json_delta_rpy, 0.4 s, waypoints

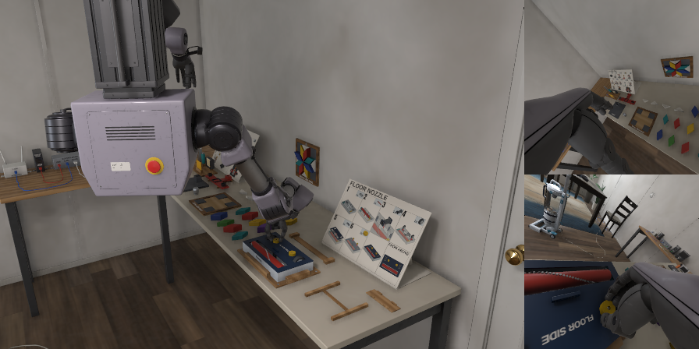R 477 -368 67, 0 1 -100, 33 94 1, 19, tips 15 29 124, 22 64 125, 5 63 124, -11 40 61, -27 38 56. L 643 -31 668, 0 0 -100, -100 0 0, 96, tips 15 12 123, 26 -105 124, 5 -106 125, -16 -106 122, -40 -102 103. Base. Camera -1198 -352 967, 94 2 -35, 1 -100 -2

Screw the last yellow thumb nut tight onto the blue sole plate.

{"right": {"position": {"x": 2.9, "y": 2.8, "z": 0.3}, "rotation": {"roll": 0.6, "pitch": -0.2, "yaw": -52.3}, "grip": 0.05, "thumb": {"thumb_x": 2.8, "thumb_y": 21.5, "thumb_z": -7.3}, "index": {"index_x": -1.0, "index_y": -12.8, "index_z": -4.0}, "middle": {"middle_x": 0.0, "middle_y": -7.6, "middle_z": -3.0}, "ring": {"ring_x": 0.0, "ring_y": 1.1, "ring_z": -3.6}, "little": {"little_x": 0.0, "little_y": 1.0, "little_z": -2.5}}, "left": {"position": {"x": 0.0, "y": 0.2, "z": -0.4}}, "base": {"forward": 0.0, "left": 0.1, "turn_left": 0.0}}
